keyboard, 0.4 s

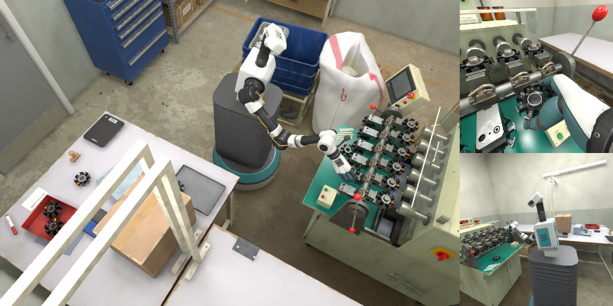R 643 1514 831, 61 78 10, 23 -6 -97, 83, tips 14 2 125, 22 103 125, 4 97 125, -13 95 122, -27 96 106. Base. Camera 2469, 0 85 53, 100 0 0

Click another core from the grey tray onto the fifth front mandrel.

> a69 f5 w16 x15
